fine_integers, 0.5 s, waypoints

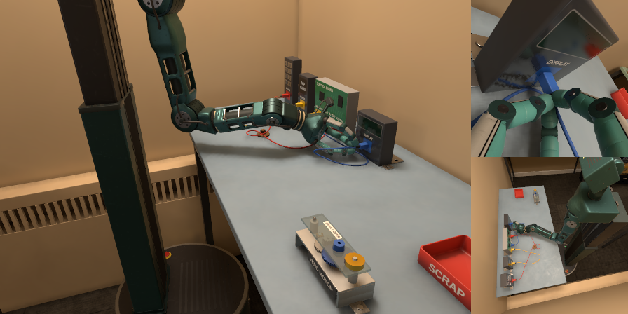R 563 -200 40, 72 -62 -30, -56 -78 26, 1, tips 0 -3 151, 10 6 152, -10 6 154. Base. Camera 165 -1046 461, 7 89 -44, 99 -11 -6
56279,-19962,4028,21128,-4637,13925,58,0,-325,15071,960,554,15236,-991,572,15398,0,0,0

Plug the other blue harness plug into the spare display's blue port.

55350,-19256,4428,21157,-4533,13956,3163,0,-2312,15290,2014,1174,15279,-2203,1275,15157,0,0,0
